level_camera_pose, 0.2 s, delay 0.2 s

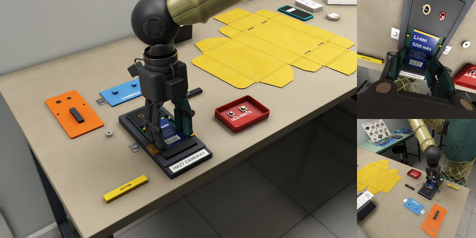R -13 490 549, 10 99 -14, 81 0 59, 58. Base. Camera 536, 1 64 77, 100 -1 0
R497623387510599486581500559058 B500500500

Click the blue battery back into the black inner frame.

R497621387510599486581500559058
